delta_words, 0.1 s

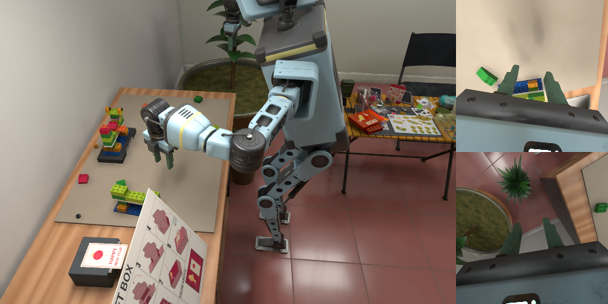R 32 761 1588, 0 100 0, -37 0 -93, 39. L -210 831 841, 0 100 -1, 81 -1 -58, 47. Base. Camera 963, 1 68 73, 100 -1 0

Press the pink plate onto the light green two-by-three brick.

R right 0 L right 10 down 9 away 49 cw 9
